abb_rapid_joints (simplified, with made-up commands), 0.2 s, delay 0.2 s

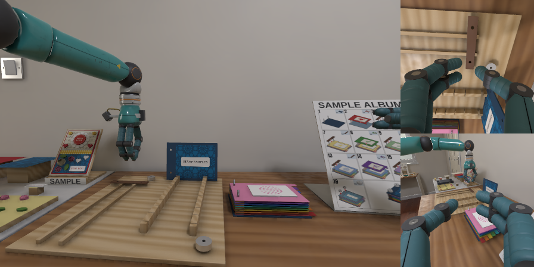R joints 88 22 3 33 106 -98 6, 633 -15 213, -21 98 0, 98 21 0, 25, tips 0 -22 145, 12 21 147, -12 21 147. L joints 98 91 -82 67 -75 82 27, 528 557 105, 1 -1 -100, 87 50 0, 18, tips 0 20 144, 12 -15 145, -12 -15 145. Torso joints 401. Base. Head 36 4. Camera 173 53 214, 81 58 -8, 58 -81 0
T_ROB_R: MoveAbsJ [88.1,21.5,2.6,32.6,106.3,-98.4,6.5], v10, fine, tool0;
T_ROB_R: g_MoveTo 25.3;
T_ROB_R: Set_thumb [0.0,-21.8,145.4];
T_ROB_R: Set_index [11.5,20.5,146.7];
T_ROB_R: Set_middle [-11.5,20.5,146.5];
T_ROB_L: MoveAbsJ [97.7,91.0,-81.7,66.8,-74.9,81.9,27.3], v10, fine, tool0;
T_ROB_L: g_MoveTo 18.0;
T_ROB_L: Set_thumb [0.0,19.8,143.7];
T_ROB_L: Set_index [11.5,-15.4,144.9];
T_ROB_L: Set_middle [-11.5,-15.0,145.1];
Set_torso [400.9];
Set_base [0.0,0.0,0.0];
Set_head [35.5,4.4];

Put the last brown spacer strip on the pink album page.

T_ROB_R: MoveAbsJ [88.1,21.5,2.6,32.5,106.3,-98.4,6.4], v10, fine, tool0;
T_ROB_R: Set_thumb [0.0,-22.0,145.4];
T_ROB_R: Set_index [11.5,20.6,146.7];
T_ROB_R: Set_middle [-11.5,20.6,146.5];
T_ROB_L: MoveAbsJ [92.6,89.8,-82.3,64.4,-73.7,76.7,24.2], v150, fine, tool0;
T_ROB_L: g_MoveTo 24.7;
T_ROB_L: Set_thumb [0.0,21.8,145.7];
T_ROB_L: Set_index [11.5,-20.4,146.9];
T_ROB_L: Set_middle [-11.5,-20.1,147.1];
Set_base [0.0,-0.1,0.0];
